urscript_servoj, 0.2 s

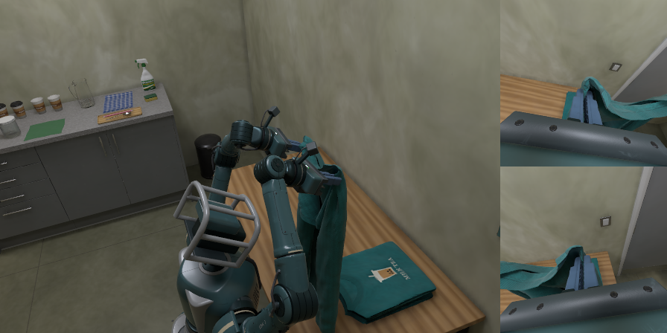R joints 158 25 -82 76 -84 98 -129, 376 -106 1477, 88 7 -47, 8 -100 0, 4. L joints 154 19 -74 75 -92 104 55, 370 76 1476, 89 -5 -46, -5 -100 1, 4. Torso joints 327. Base. Camera -36 -831 2095, 21 80 -56, 95 -31 -10
servoj([2.7647, 0.4288, -1.4360, 1.3251, -1.4709, 1.7163, -2.2578]) # right
rq_move(245) # right
servoj([2.6885, 0.3300, -1.2902, 1.3008, -1.5996, 1.8154, 0.9610]) # left
rq_move(245) # left
set_torso([0.327])
set_base([0.000, 0.000, 0.0000])

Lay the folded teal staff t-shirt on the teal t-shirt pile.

servoj([2.7468, 0.4429, -1.4379, 1.3464, -1.4839, 1.6923, -2.2588]) # right
rq_move(255) # right
servoj([2.6724, 0.3388, -1.2968, 1.3204, -1.6138, 1.7961, 0.9668]) # left
rq_move(255) # left
